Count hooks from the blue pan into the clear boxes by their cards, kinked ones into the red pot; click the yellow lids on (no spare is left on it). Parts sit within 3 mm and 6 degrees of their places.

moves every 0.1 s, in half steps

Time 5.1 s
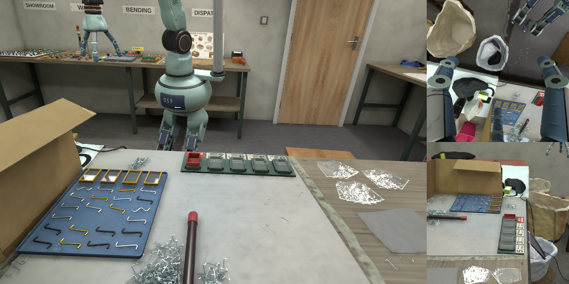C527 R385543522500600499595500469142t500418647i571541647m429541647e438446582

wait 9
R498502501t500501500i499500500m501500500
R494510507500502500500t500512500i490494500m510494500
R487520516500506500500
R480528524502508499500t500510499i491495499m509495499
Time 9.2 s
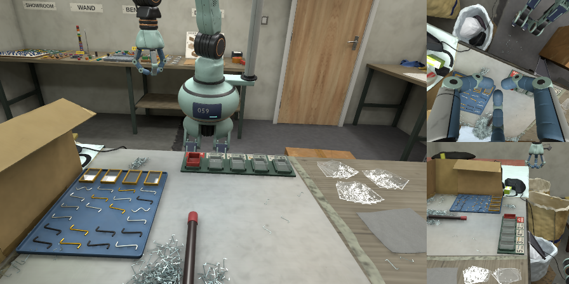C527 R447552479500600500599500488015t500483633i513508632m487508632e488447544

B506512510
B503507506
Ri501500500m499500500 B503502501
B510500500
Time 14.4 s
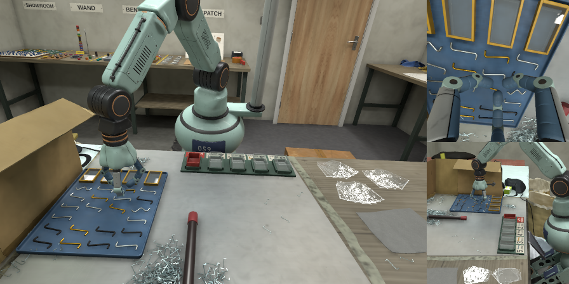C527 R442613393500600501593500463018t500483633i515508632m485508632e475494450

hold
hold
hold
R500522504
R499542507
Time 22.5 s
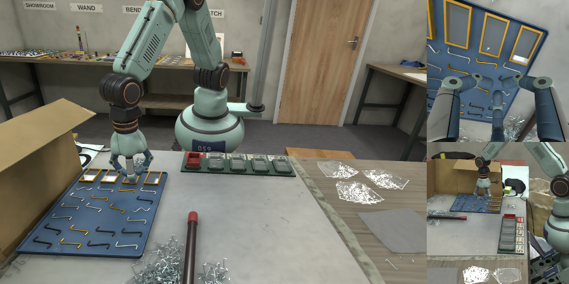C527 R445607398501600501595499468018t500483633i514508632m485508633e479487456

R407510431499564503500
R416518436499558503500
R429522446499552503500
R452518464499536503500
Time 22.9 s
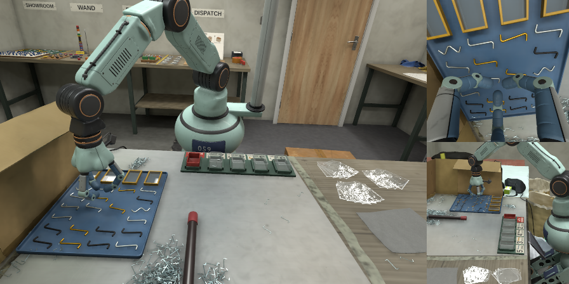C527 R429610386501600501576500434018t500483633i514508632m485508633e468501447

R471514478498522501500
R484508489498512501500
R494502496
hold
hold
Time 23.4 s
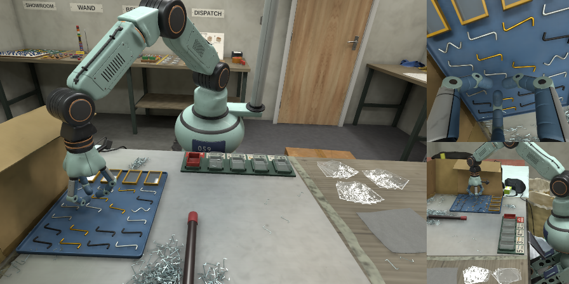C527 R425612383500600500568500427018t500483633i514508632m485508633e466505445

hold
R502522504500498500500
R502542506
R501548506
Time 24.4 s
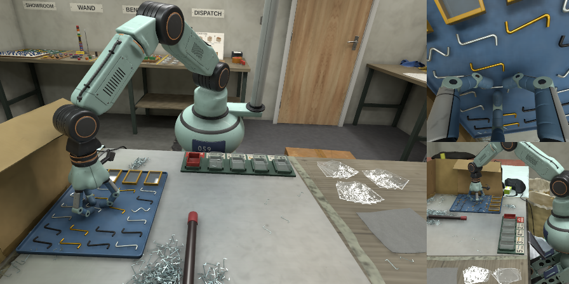C527 R425622384500600500569500427017t500483633i514508632m485508633e464509443

hold
R500502500t500505500i496498500m505497500
Rt500504500i496498500m505497500
Rt500504500i496498500m504497500
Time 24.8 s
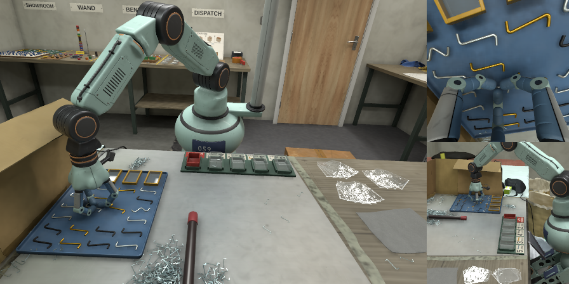C527 R425622384500600500569500427006t500489632i510506632m491505633e464509443

Rt500504500i496498500m502499500
Rt500505500i495497500m499500500
Rt500506499i495497499
Rt500501498i498499498m503498498
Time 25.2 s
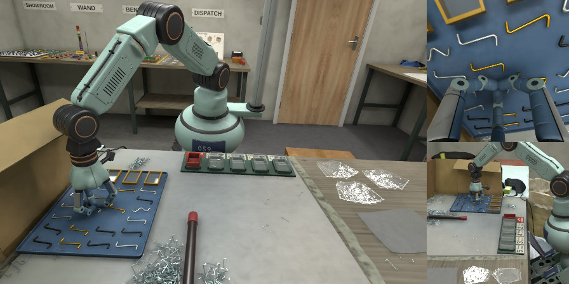C527 R425622384500600500569500427002t500492634i507504634m490506633e464509443

Rt500502497i496498496m506496496
Rm507496496
hold
hold
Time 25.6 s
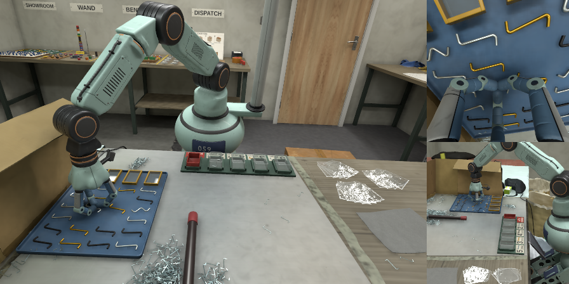C527 R425622384500600500569500427002t500492633i507503633m491505633e464509443

R501488502500498500500
R503472503500492500500
R515454509500480500500
R530448520500466500500
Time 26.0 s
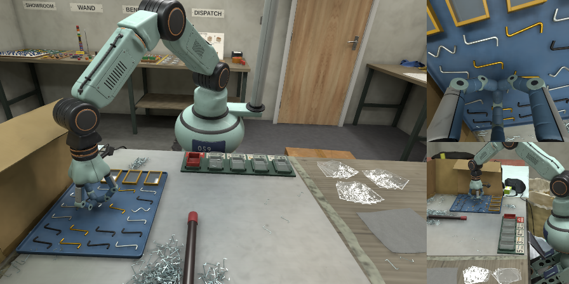C527 R427617385500600500574500432002t500492633i508503633m491505633e466505445

R558456534500454500500
R583472547500444500500
R599484553500440500500
R603492558502440499500
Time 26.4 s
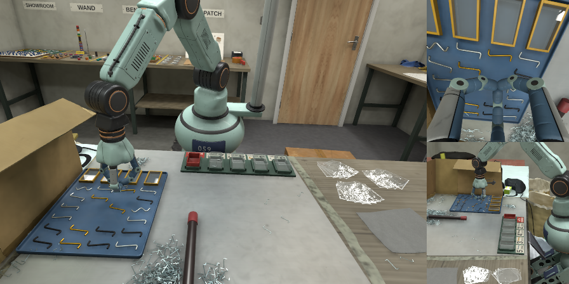C527 R443610394500600499594500467002t500492633i508503633m491505633e476491453

R603494558502440499500
R606492559501438497500
R605492557501438497500
R605494557502440499500
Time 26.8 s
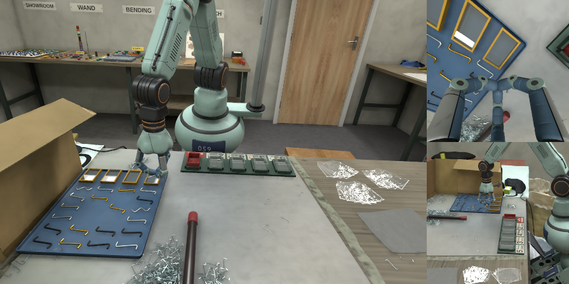C527 R466608407500600499599500512002t500492633i508503633m491505633e488481462

R605494557502440499500
R603492558501438497500
R600494561501440497500
R597496567502440499500
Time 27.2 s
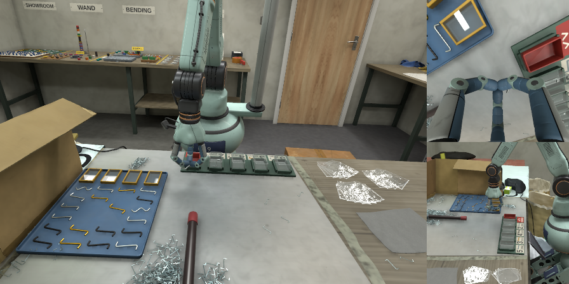C527 R489607420500600500583501556002t500492633i508503633m491505633e497474471

R584500579502438499500
R565504585501442497500
R548512582501450497500
R535520570501460497500
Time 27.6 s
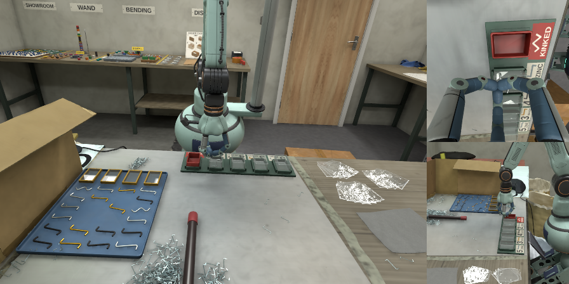C527 R503607436500600500556501583002t500492633i508503633m491505633e501470481

R518528542502476499500
R506528515
R501520502
hold
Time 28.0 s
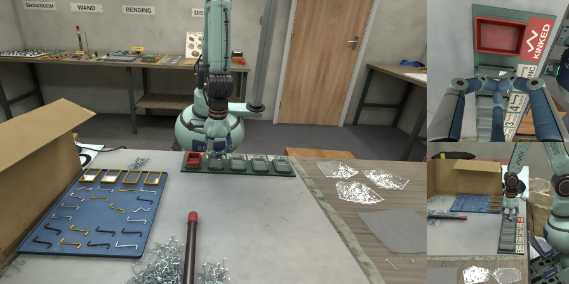C527 R506613444500600500542500591002t500492633i508503633m491505633e502471478

R500500500
hold
hold
Rt500502498i497499497m505498497
Rt500498499i501502498m501500498
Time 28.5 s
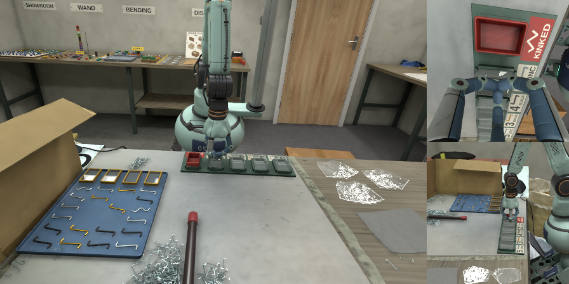C527 R506613444500600500543500590002t500492633i508503633m491505633e502471478

Rt500493500i505505500m496503500
Rt500492500i507506500m494504500
Rt500493500m494504501
Rt500497500m497502500
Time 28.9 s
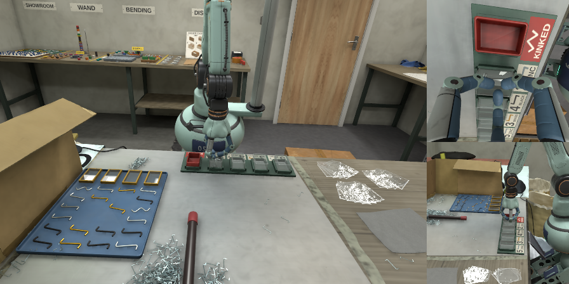C527 R506613444500600500543500590015t500484632i513508632m487508632e502471478

hold
Rm498501501
hold
hold
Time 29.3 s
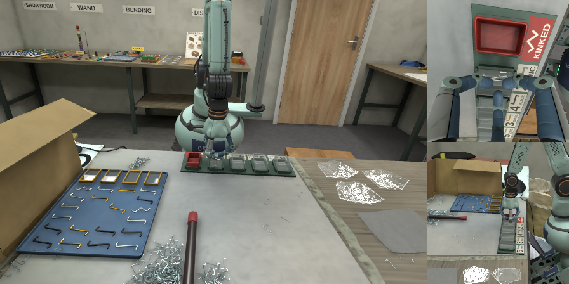C527 R506613444500600500543500590018t500483632i515509632m486509632e502471478

hold
hold
R500490500
R500474500m498500501
R487464486500508500500m500500501
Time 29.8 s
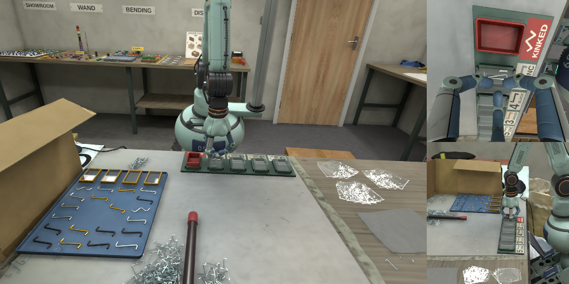C527 R506611444500600500543500590019t500483632i515509632m485509633e501470481

R467466460500524500500m501500500
R447478432500538500500
R432492412500550500500
R425500406500556500500
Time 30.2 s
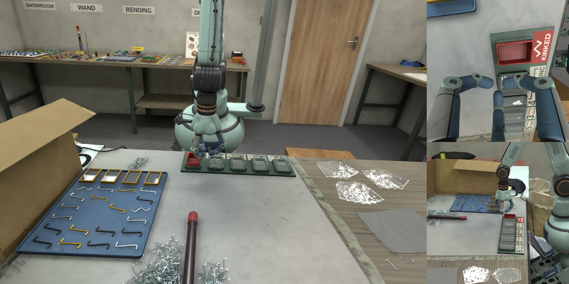C527 R496606430501600500565499576018t500483632i515509632m485509633e499471479

R420504401498560501500
R421504403499558503500
R421504403499558503500
R421504403499558503500
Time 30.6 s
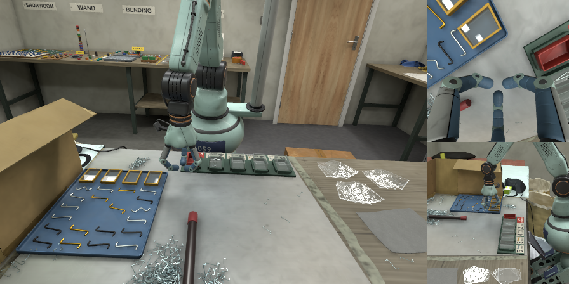C527 R479606409501600500591499541018t500483632i515509632m485509633e493478465

R421504403499558503500
R421504403498558501500
R421502403498558501500
R420504401499560503500
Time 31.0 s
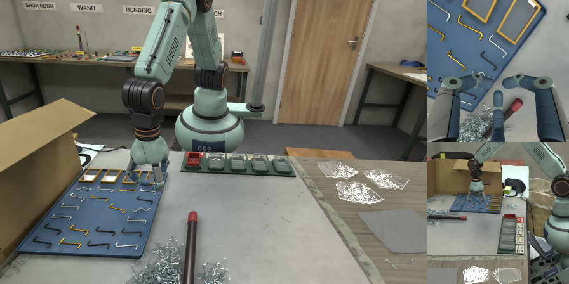C527 R461607388501600500600499497018t500483632i515509632m485509633e484490451

R421510403499558503500
R429516411498554501500
R438520422498548501500
R453520442499536503500
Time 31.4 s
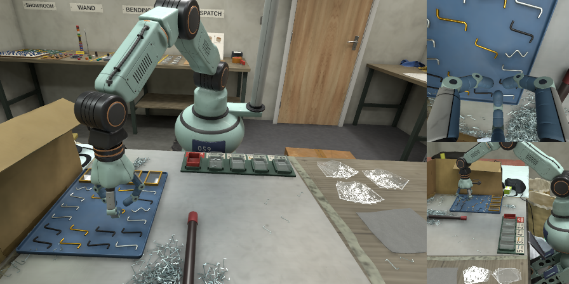C527 R447609370501600501592499461018t500483632i515509632m485509633e475507439

R468516461499524503500
R484510478498514501500
R494504492
R499500498498500501500
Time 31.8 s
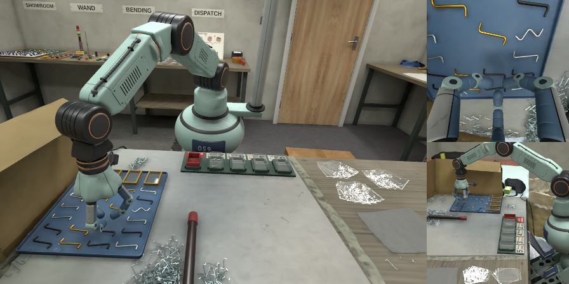C527 R441612363500600500584500446018t500483632i515509632m485509633e472515436

hold
hold
hold
R501522502
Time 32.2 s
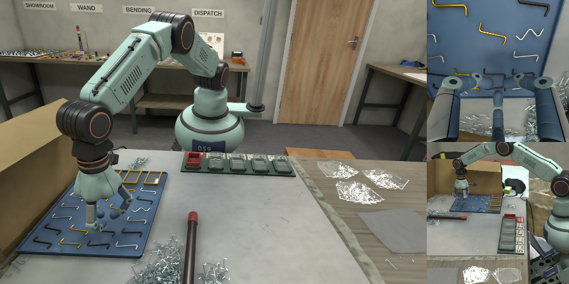C527 R441612363500600500585500447018t500483632i515509632m485509633e473514436

R502544506
R502550506
R499540503
R499522503
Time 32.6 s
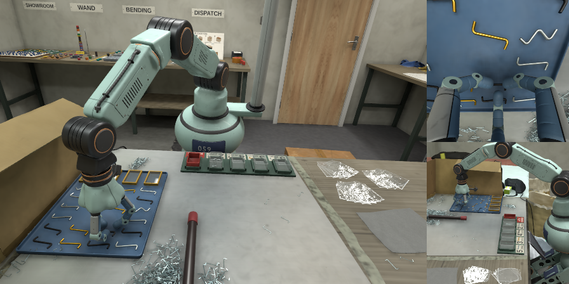C527 R442621364500600500585500447018t500483632i515509632m485509633e472518434

R500506500
Rm500499500
hold
Rt500505500i496498500m504497500
hold
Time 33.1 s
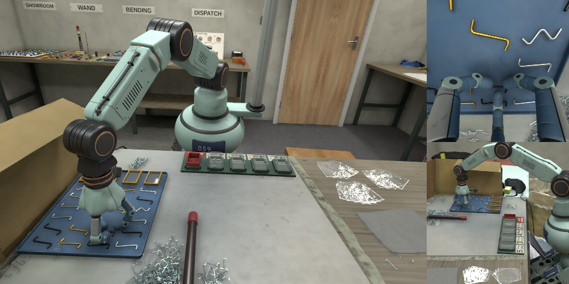C527 R442622364500600500585500447018t500483632i515509632m486508633e472518434

Ri496497500m504498500
Rt500504500i496497500m504498500
Rt500504500i496497500m504498500
Rt500504500i496498500m504498500
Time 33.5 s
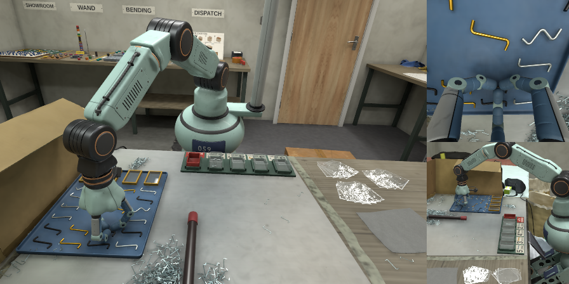C527 R442622364500600500585500447005t500490633i509505633m491505633e472518434

Rt500505500i496498500m499500500
Rt500505500i495498500m499500500
Rt500501499i498500499m502499499
Rt500501498i497498497m505497497
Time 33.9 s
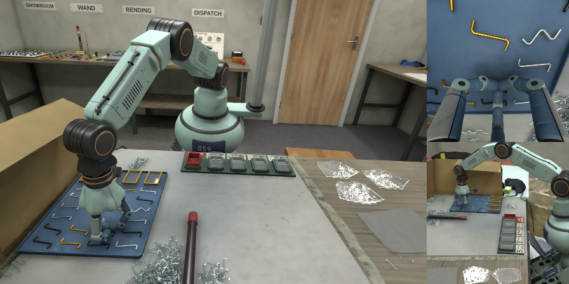C527 R442622364500600500585500447002t500493634i507504634m490506633e472518434

Rt500502497i496498496m507496496
hold
hold
R501486502
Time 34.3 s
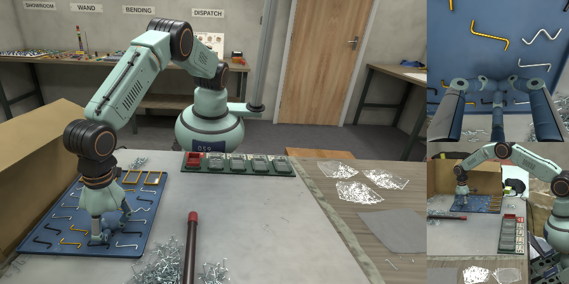C527 R442622364500600500585500447002t500492633i507503633m491505633e472518434

R504470505500494500500
R520452515500480500500i495498496
R538444532500468500500t500504497m507496496
R567456554500458500500t500505496i493497495m508496495
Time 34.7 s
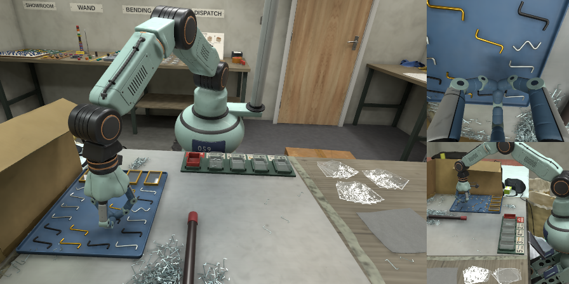C527 R446613367500600499591500458002t500492633i507503633m491505633e475509438

R593476573500450500500
R600488581502448499500
R603492582502446499500
R605494581502446499500
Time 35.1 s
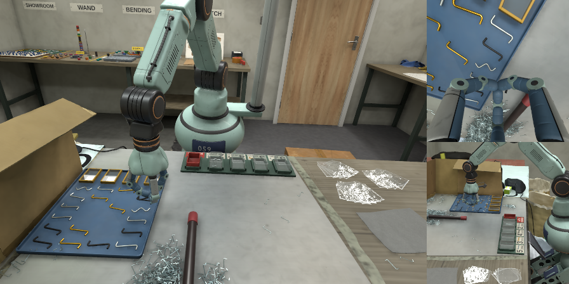C527 R467609384499600499600500497001t500492633i507503633m491505633e486491449

R603494582502448499500
R602494580501450497500
R603494582501450497500
R603494582502448499500
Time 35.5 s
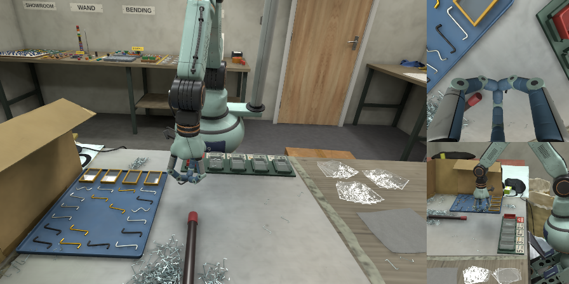C527 R489608403500600499593501535001t500492633i507503633m491505633e496480461

R602494580502448499500
R601494583502448499500
R596494587502448499500
R589498596502446499500
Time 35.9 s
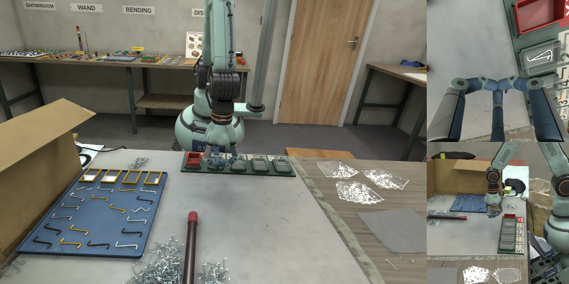C527 R511607421499600499572501569001t500492633i507503633m491505633e503474472

R578502599501448497500
R560510594503454497500
R542520582504464498500
R521528548502480499500
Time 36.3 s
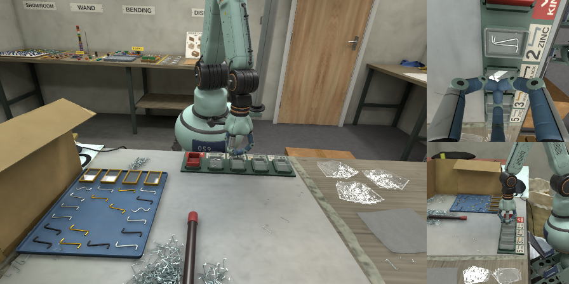C527 R525609442500600500544500590001t500492633i507503633m491505633e506470480

R507530517
R502522504
hold
hold
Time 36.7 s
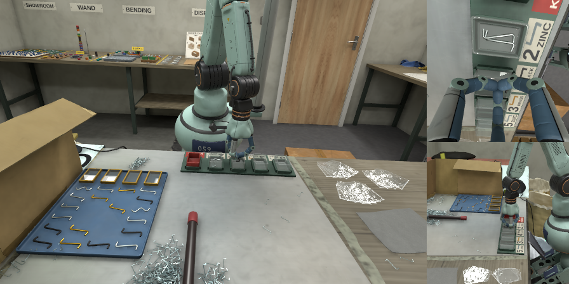C527 R526613444500600500542500591001t500492633i507503633m491505633e508472477

hold
hold
Rt500504497i494498495m507496495
Rt500499498i499501497m502499497
Rt500493499i505504499m496502499
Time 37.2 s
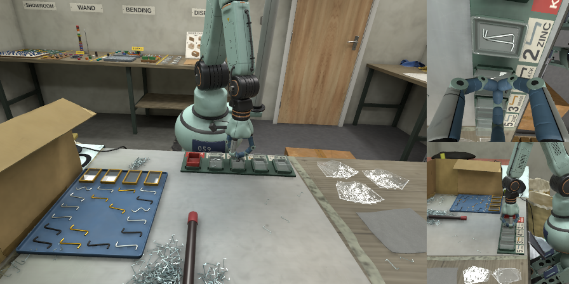C527 R526613444500600500542500591002t500492632i507503632m491505632e508472477

Rt500491500i507505500m494503500
Rt500492501i508506501m494504501
Rt500496501i504503501
Rm499501501
